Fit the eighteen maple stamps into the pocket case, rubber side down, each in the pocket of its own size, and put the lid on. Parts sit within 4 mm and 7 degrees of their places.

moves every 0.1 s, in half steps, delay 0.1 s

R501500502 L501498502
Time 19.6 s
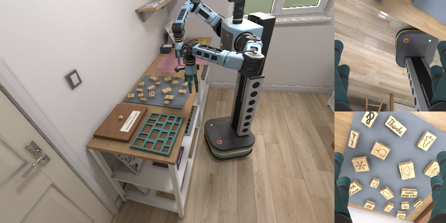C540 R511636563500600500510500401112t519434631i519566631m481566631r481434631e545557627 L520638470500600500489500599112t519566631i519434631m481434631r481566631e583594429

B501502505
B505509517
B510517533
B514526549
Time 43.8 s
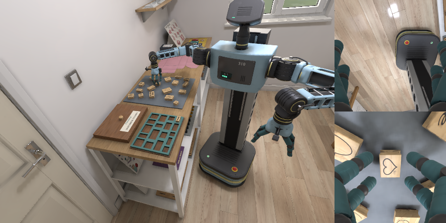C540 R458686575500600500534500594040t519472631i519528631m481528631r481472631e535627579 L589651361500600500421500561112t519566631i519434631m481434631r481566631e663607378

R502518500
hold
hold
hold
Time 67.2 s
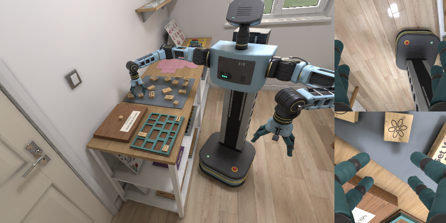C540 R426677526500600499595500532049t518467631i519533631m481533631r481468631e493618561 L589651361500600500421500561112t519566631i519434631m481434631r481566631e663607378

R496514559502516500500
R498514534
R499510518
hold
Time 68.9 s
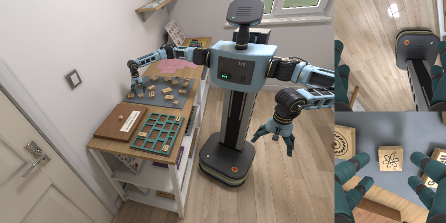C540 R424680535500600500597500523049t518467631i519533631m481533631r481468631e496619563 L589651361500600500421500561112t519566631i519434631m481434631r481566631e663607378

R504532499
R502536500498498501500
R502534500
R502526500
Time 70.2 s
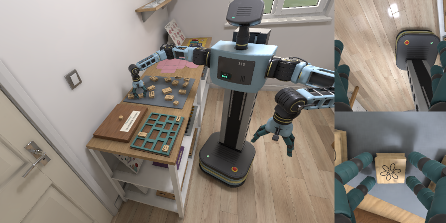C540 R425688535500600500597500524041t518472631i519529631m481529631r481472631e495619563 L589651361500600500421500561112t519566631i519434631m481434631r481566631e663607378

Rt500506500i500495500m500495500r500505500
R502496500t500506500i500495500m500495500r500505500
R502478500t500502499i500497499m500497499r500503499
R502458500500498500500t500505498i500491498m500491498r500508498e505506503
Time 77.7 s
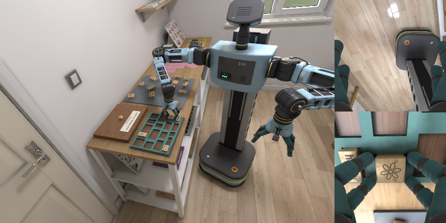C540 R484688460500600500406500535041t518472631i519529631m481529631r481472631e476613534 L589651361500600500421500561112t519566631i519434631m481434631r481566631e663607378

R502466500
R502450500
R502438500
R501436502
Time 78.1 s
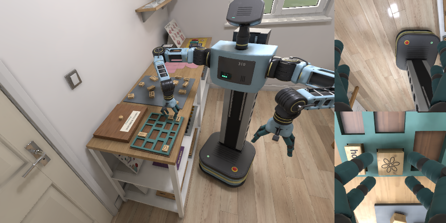C540 R484682460500600500406500535041t518472631i519529631m481529631r481472631e476613535 L589651361500600500421500561112t519566631i519434631m481434631r481566631e663607378

R500438500
R501452502
hold
hold
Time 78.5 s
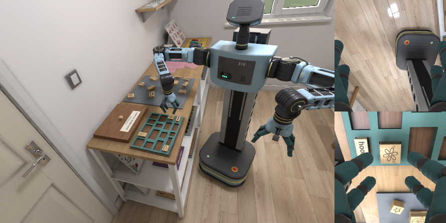C540 R484673460500600500406500535041t518472631i519529631m481529631r481472631e477611536 L589651361500600500421500561112t519566631i519434631m481434631r481566631e663607378

hold
R500498500
hold
hold
B503503494
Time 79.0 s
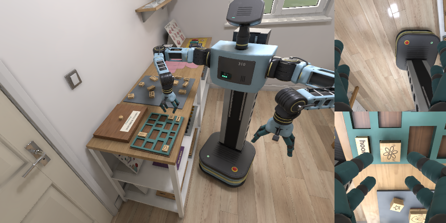C540 R484672460500600500406500535041t518472631i519529631m481529631r481472631e477611536 L589651361500600500421500561112t519566631i519434631m481434631r481566631e663607378

B510509483
B517516469
B524523457
B531528446
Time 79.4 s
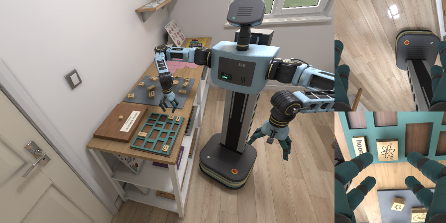C540 R483672461500600500409500542041t518472631i519529631m481529631r481472631e481611537 L579651354500600500426500567112t519566631i519434631m481434631r481566631e654607364

B537532437
B541536429
B544539424
B546540420
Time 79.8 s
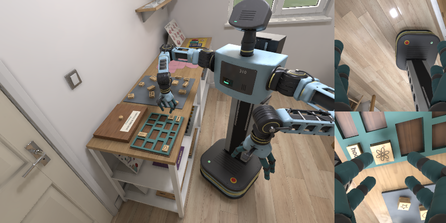C540 R480672462500600500418500557041t518472631i519529631m481529631r481472631e490611537 L558651340500600500438500579112t519566631i519434631m481434631r481566631e637607342

B547540419
B547540420
B545538423
B541536428
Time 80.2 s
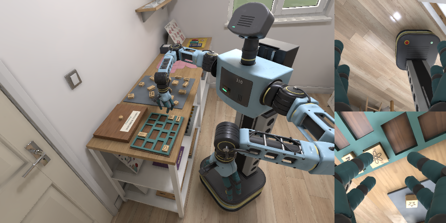C540 R477672464500600500435500576041t518472631i519529631m481529631r481472631e507611535 L520651326500600500461500592112t519566631i519434631m481434631r481566631e593607306

B537532436
B531528445
B525523456
B518517467
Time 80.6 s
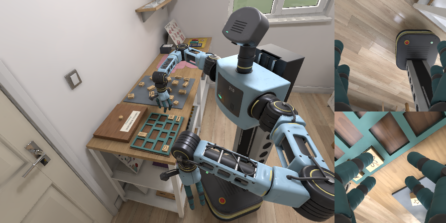C540 R475672466500600500449500586041t518472631i519529631m481529631r481472631e517611531 L495651324500600500476500597112t519566631i519434631m481434631r481566631e564607291

B511510480
hold
hold
hold
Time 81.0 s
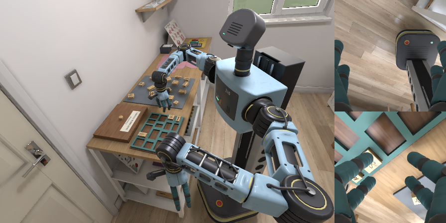C540 R475672467500600500452500588041t518472631i519529631m481529631r481472631e519611530 L490651324500600500480500598112t519566631i519434631m481434631r481566631e557607289

hold
hold
hold
hold
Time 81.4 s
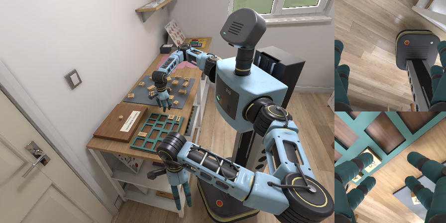C540 R475672467500600500452500588041t518472631i519529631m481529631r481472631e518611530 L490651324500600500479500598112t519566631i519434631m481434631r481566631e557607289

hold
hold
hold
R507502520500508500500t500497500i500502500m500503500r500497500
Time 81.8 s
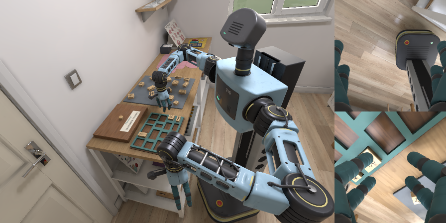C540 R475672467500600500452500588041t518472631i519529631m481529631r481472631e518611530 L490651324500600500479500598112t519566631i519434631m481434631r481566631e557607289

R512504542500514500500t500496500i500504500m500504500r500496500
R520508569500524500500i500503500
R526508587500530500500m500502500
R529512604500538500500
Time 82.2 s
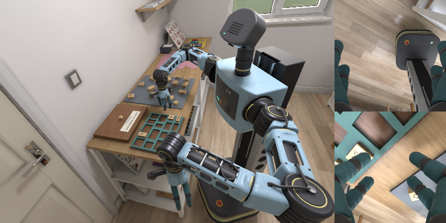C540 R477673474500600500459500591047t518468631i519531631m481532631r481468631e523612533 L490651324500600500479500598112t519566631i519434631m481434631r481566631e557607289

R532512617500542500500
R534514626502544500500
R538514629502546499500e614522514
R546512629502546499500e616522506
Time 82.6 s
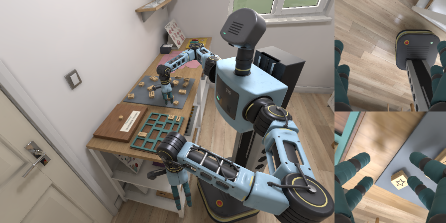C540 R481675493499600499481501598048t518468631i519532631m481532631r481468631e541615538 L490651324500600500479500598112t519566631i519434631m481434631r481566631e557607289

R558510624500548498500e618524497
R572506617500548500500
R584504608502546500500
R587502598502544499500
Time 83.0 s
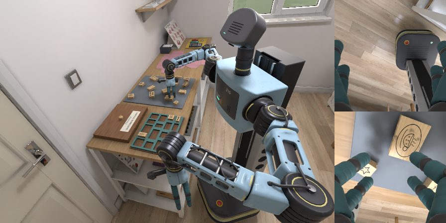C540 R492677515499600499510501599048t518468631i519532631m481532631r481468631e566620537 L490651324500600500480500598112t519566631i519434631m481434631r481566631e557607289

R583500587502540499500e597508469
R572502576502536499500e582510469
R561504563502530499500
R544510546500522498500
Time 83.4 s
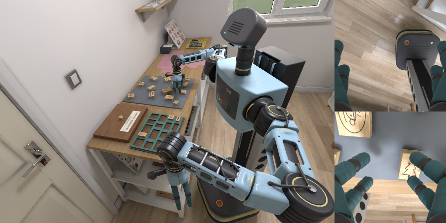C540 R504677527499600500530500595048t518468631i519532631m481532631r481468631e580621532 L490651324500600500479500598112t519566631i519434631m481434631r481566631e557607289

R531514533500514498500
R518514517
hold
hold
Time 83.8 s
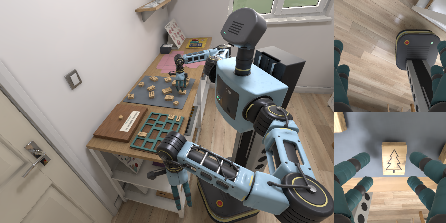C540 R507679532500600500536500593048t518468631i519532631m481532631r481468631e584621531 L490651324500600500479500598112t519566631i519434631m481434631r481566631e557607289

hold
hold
R503510503
R507522506500502502500
R507534506
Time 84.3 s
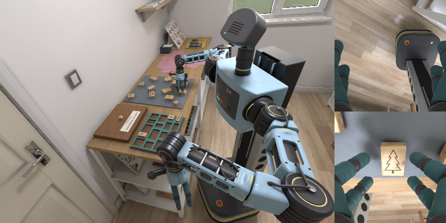C540 R508680532500600500536500593048t518468631i519532631m481532631r481468631e584621531 L490651324500600500479500598112t519566631i519434631m481434631r481566631e557607289

R507538504e503508497
R506534501
R504528501
R502518500
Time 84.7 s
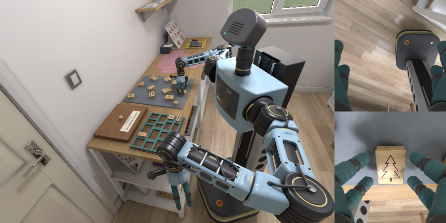C540 R508687532500600500537500593048t518468631i519532631m481532631r481468631e584622530 L490651324500600500479500598112t519566631i519434631m481434631r481566631e557607289

hold
hold
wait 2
R502500499t500505500i500495500m500495500r500505500
hold
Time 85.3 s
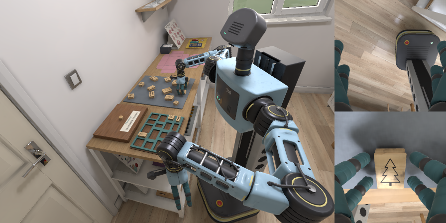C540 R508688533500600500537500593048t518468631i519532631m481532631r481468631e584622530 L490651324500600500479500598112t519566631i519434631m481434631r481566631e557607289

Ri500495500m500495500
Rt500505500i500495500m500495500r500505500
Rt500505500i500495500m500495500r500505500
R502496500i500495500m500495500r500505500
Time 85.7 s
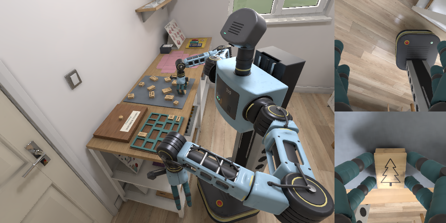C540 R508688532500600500537500593036t518474631i519526631m481526631r481473631e584622530 L490651324500600500479500598112t519566631i519434631m481434631r481566631e557607289

R502480500t500501499i500497499m500497499r500502499
R500462498t500505499i500491498m500491498r500508498
R494440490t500509497i500485495m500486495r500513496e498498501
R485428478t500510498i500485496m500485496r500515496e486498507
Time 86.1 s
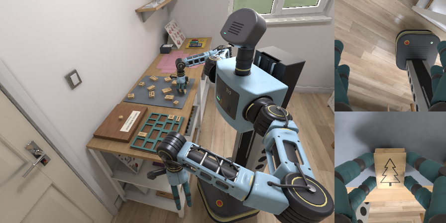C540 R508686532500600500537500593035t518474631i519525631m481525631r481474631e585621530 L490651324500600500479500598112t519566631i519434631m481434631r481566631e557607289

R463440450e460502519
R439460421i500486496m500486496e430498532
R422482400e401494539
R414492390e381492538
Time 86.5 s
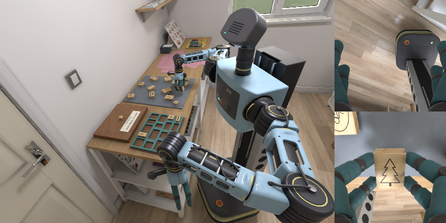C540 R502676524500600500537500593033t518475631i519524631m481524631r481475631e576621534 L490651324500600500479500598112t519566631i519434631m481434631r481566631e557607289

R411496385500498500500
R412498383
R412498381
R412500381
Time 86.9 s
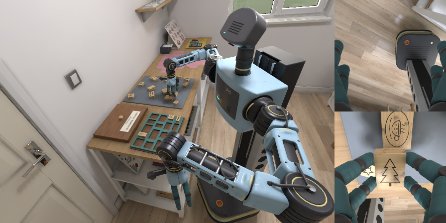C540 R489675508500600501536499593033t518475631i519524631m481524631r481475631e559619538 L490651324500600500480500598112t519566631i519434631m481434631r481566631e557607289

R410500381
R410500381
R410498381
R412498383
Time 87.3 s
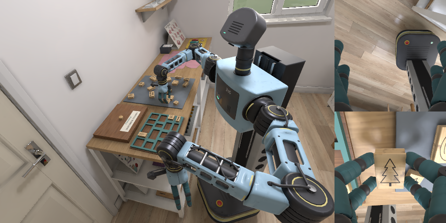C540 R473676487501600501536499593033t518475631i519524631m481524631r481475631e528613535 L490651324500600500480500598112t519566631i519434631m481434631r481566631e557607289

R412498383
R413498385
R420500393e391482415
R429504406497498503500e411488420
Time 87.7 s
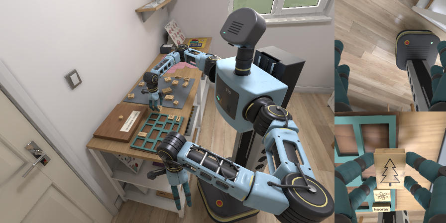C540 R459676469501600501536499593033t518475631i519524631m481524631r481475631e508610523 L490651324500600500479500598112t519566631i519434631m481434631r481566631e557607289

R448518429e434496434
R464532454e458504454
R482538475500500502500
R492534492
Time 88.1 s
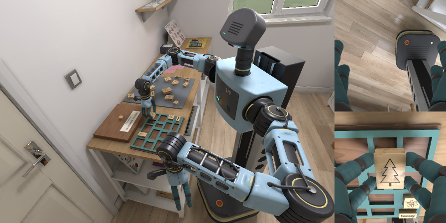C540 R451678458501600500535499594033t518475631i519524631m481524631r481475631e500609515 L490651324500600500479500598112t519566631i519434631m481434631r481566631e557607289

hold
hold
R502502500
R502500500
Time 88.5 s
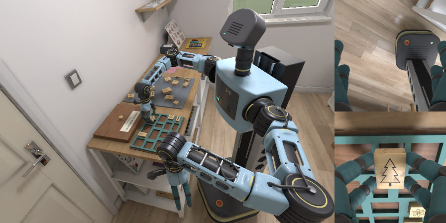C540 R449682457500600500536499593033t518475631i519524631m481524631r481475631e498610513 L490651324500600500479500598112t519566631i519434631m481434631r481566631e558607289

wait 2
R503502503
R505504503
R505510503
R503514503
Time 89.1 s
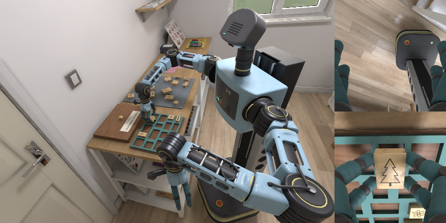C540 R450683457500600500536500593033t518475631i519524631m481524631r481475631e499611514 L490651324500600500479500598112t519566631i519434631m481434631r481566631e557607289

R501518502
R502520500
R502522500
R502520500
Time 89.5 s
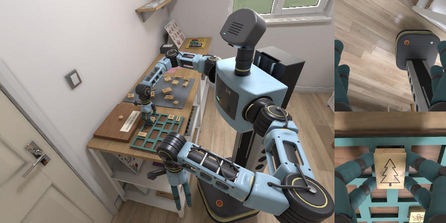C540 R450685457500600500536500593033t518475631i519524631m481524631r481475631e498611513 L490651324500600500479500598112t519566631i519434631m481434631r481566631e557607289

hold
R502506500500498502500
hold
hold
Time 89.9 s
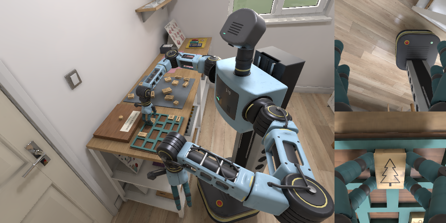C540 R450688457500600500535500594033t518475631i519524631m481524631r481475631e498612513 L490651324500600500479500598112t519566631i519434631m481434631r481566631e557607289

R502500500500500500500
hold
R502498500t500505499i500493498m500493498r500507498
Rt500501500i500501500m500501500r500501500
Rt500498500i500502500m500502500r500498500
Rt500496500i500504500m500504500r500496500
Rt500489500i500510500m500510500r500489500
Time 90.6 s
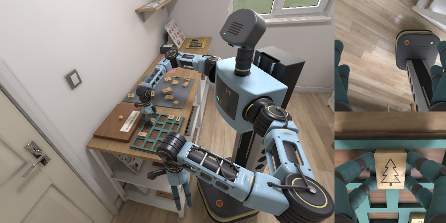C540 R450688457500600500535500594037t518474631i519527631m481527631r481474631e498612513 L490651324500600500479500598112t519566631i519434631m481434631r481566631e557607289

Rt500486500i500514500m500514500r500486500
Rt500489500i500511500m500511500r500489500
hold
hold
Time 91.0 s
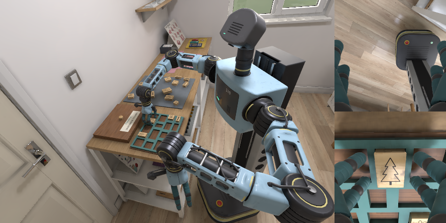C540 R450688457500600500535500594060t518461631i519538631m481538631r481462631e498612513 L490651324500600500479500598112t519566631i519434631m481434631r481566631e557607289

hold
R502496500
R502492500
R502478500
R503460503
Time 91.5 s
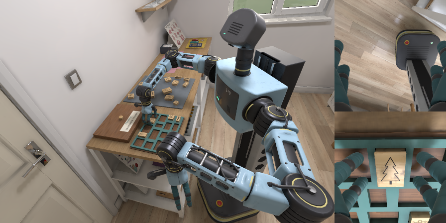C540 R450688457500600500535500594064t518460631i519540631m481540631r481460631e498612513 L490651324500600500479500598112t519566631i519434631m481434631r481566631e557607289

R510446519
R520442544
R532452576500502500500
R544470606
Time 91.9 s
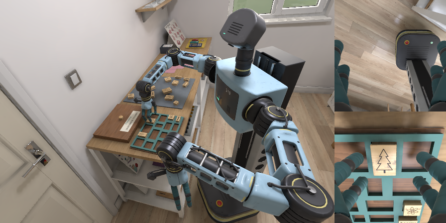C540 R452679462499600500535500594064t518460631i519540631m481540631r481460631e503610519 L490651324500600500479500598112t519566631i519434631m481434631r481566631e557607289

R553486625
R557496634500502498500
R560500639
R560500639500502498500
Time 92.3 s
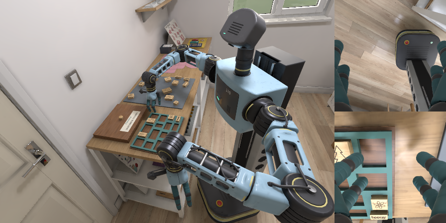C540 R459677480499600500536501593064t518460631i519540631m481540631r481460631e515611528 L490651324500600500479500598112t519566631i519434631m481434631r481566631e557607289

R560500639
R560500639500502498500
R560500641
R561500641502502499500e605520516
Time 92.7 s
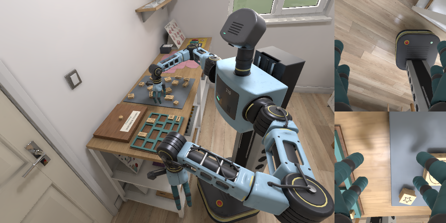C540 R469677505499600499537501593064t518460631i519540631m481540631r481460631e539615538 L490651324500600500479500598112t519566631i519434631m481434631r481566631e557607289

R561500641502502499500e599526508
R560500639
R560500639502504499500
R560500639
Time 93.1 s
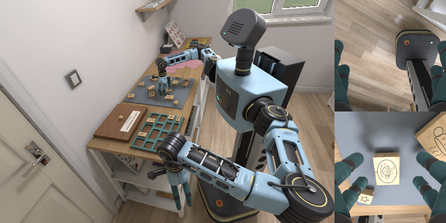C540 R477677524500600499538501593064t518460631i519540631m481540631r481460631e551618539 L490651324500600500479500598112t519566631i519434631m481434631r481566631e557607289

R560500639
R562500639e553506493
R559500634502502500500e539510493
R556500630
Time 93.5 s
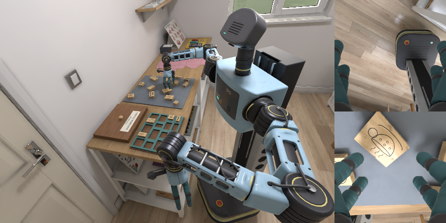C540 R487677549500600499539501592064t518460631i519540631m481540631r481460631e563620538 L490651324500600500479500598112t519566631i519434631m481434631r481566631e557607289

R551502616
R545504600502502500500
R536508579
R525512556
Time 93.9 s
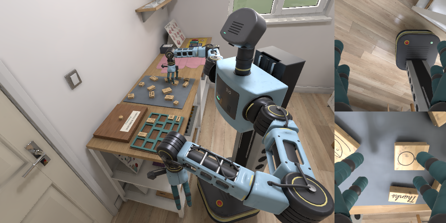C540 R494678566499600499540501592064t518460631i519540631m481540631r481460631e565620537 L490651324500600500479500598112t519566631i519434631m481434631r481566631e557607289

R516514535
R510510517
hold
hold
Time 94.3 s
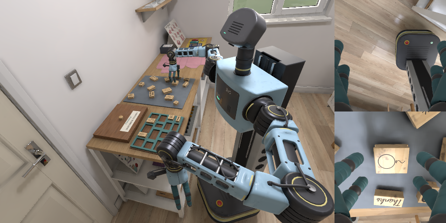C540 R496680570499600500540501592064t518460631i519540631m481540631r481460631e565620537 L490651324500600500479500598112t519566631i519434631m481434631r481566631e557607289

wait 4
R500498498
hold
hold
R503510497
R505522497e500506500
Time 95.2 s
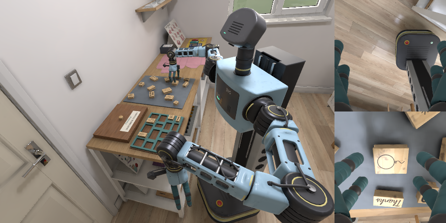C540 R496680570499600500540500592064t518460631i519540631m481540631r481460631e565620537 L490651324500600500479500598112t519566631i519434631m481434631r481566631e557607289

R505532497e496510501
R504536499500500500500e491510502
R502532500e491506502
R502526499500500500500e496502501
